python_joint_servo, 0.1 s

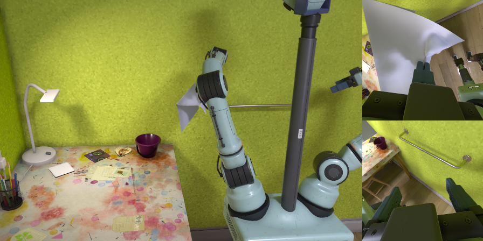R joints -71 -31 -66 75 -3 78 -63, 338 -372 1177, 52 62 -59, 76 -65 -1, 94. L joints -9 -7 10 97 -34 77 -13, 327 239 1120, 27 15 -95, -49 -83 -27, 2. Torso joints 282. Camera -1046 493 1659, 90 -10 -42, -10 -99 3
right.servo_j([-1.236, -0.536, -1.145, 1.306, -0.044, 1.361, -1.093])
right.gripper.move(0.094)
left.servo_j([-0.155, -0.130, 0.168, 1.686, -0.590, 1.339, -0.233])
left.gripper.move(0.002)
torso.move(0.282)

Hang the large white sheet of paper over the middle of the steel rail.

left.servo_j([-0.238, -0.012, 0.270, 1.610, -0.655, 1.376, -0.247])
left.gripper.move(0.000)
